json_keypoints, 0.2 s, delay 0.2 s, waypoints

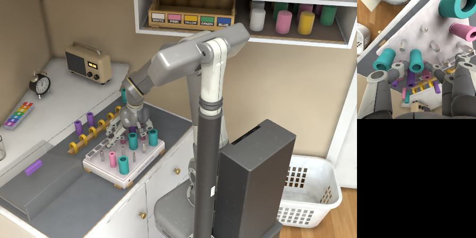R 516 -22 922, 21 -3 -98, 42 91 6, 36, tips 0 -31 176, 30 102 174, 0 28 178, -30 94 176. Base. Camera -505 680 1986, 57 -53 -62, -68 -74 1
{"arm": {"points": [490.6, -18.1, 1038.9, 504.3, -47.4, 920.0, 527.8, 3.3, 923.4], "thumb": [0.0, -31.0, 175.5], "index": [30.3, 102.5, 173.7], "middle": [0.0, 28.3, 178.0], "ring": [-30.3, 93.9, 176.0]}, "base": [0.0, 0.0, 0.000]}

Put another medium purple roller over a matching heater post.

{"arm": {"points": [490.1, -17.7, 1048.3, 502.2, -50.7, 929.2, 529.1, 7.5, 933.1], "thumb": [0.0, -34.3, 175.5], "index": [30.3, 115.2, 164.7], "middle": [0.0, 32.9, 178.0], "ring": [-30.3, 111.9, 167.0]}, "base": [1.1, 0.0, 0.000]}
